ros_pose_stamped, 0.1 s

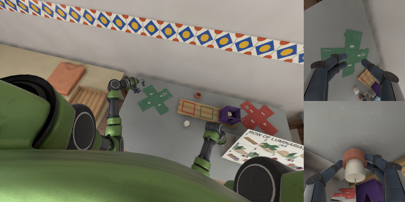R 346 -390 39, 25 -23 -94, 67 74 0, 48, tips 0 -33 145, 12 33 147, -12 32 146. L 536 229 169, 38 -35 -86, 67 -54 52, 33, tips 0 25 145, 12 -25 146, -12 -25 147. Base. Camera 93 17 908, 43 12 -90, 27 -96 0
right_pose: {position: {x: 0.3460, y: -0.3904, z: 0.0393}, orientation: {x: 0.353, y: 0.920, z: -0.062, w: 0.161}}
right_gripper: {position: 0.0484}
right_thumb: {thumb_x: 0.0000, thumb_y: -0.0334, thumb_z: 0.1453}
right_index: {index_x: 0.0115, index_y: 0.0326, index_z: 0.1467}
right_middle: {middle_x: -0.0115, middle_y: 0.0317, middle_z: 0.1462}
left_pose: {position: {x: 0.5359, y: 0.2287, z: 0.1694}, orientation: {x: 0.871, y: 0.412, z: 0.100, w: 0.249}}
left_gripper: {position: 0.0331}
left_thumb: {thumb_x: 0.0000, thumb_y: 0.0254, thumb_z: 0.1454}
left_index: {index_x: 0.0115, index_y: -0.0251, index_z: 0.1464}
left_middle: {middle_x: -0.0115, middle_y: -0.0245, middle_z: 0.1466}
base: {forward: 0.0000, left: 0.0000, turn_left: 0.000}

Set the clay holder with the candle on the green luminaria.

right_pose: {position: {x: 0.3474, y: -0.3871, z: 0.0818}, orientation: {x: 0.348, y: 0.921, z: -0.061, w: 0.161}}
right_gripper: {position: 0.0338}
right_thumb: {thumb_x: 0.0000, thumb_y: -0.0241, thumb_z: 0.1439}
right_index: {index_x: 0.0115, index_y: 0.0238, index_z: 0.1454}
right_middle: {middle_x: -0.0115, middle_y: 0.0249, middle_z: 0.1452}
left_pose: {position: {x: 0.5358, y: 0.2288, z: 0.1693}, orientation: {x: 0.871, y: 0.412, z: 0.101, w: 0.250}}
left_gripper: {position: 0.0330}
left_thumb: {thumb_x: 0.0000, thumb_y: 0.0249, thumb_z: 0.1456}
left_index: {index_x: 0.0115, index_y: -0.0250, index_z: 0.1466}
left_middle: {middle_x: -0.0115, middle_y: -0.0249, middle_z: 0.1467}
base: {forward: -0.0001, left: -0.0002, turn_left: 0.000}
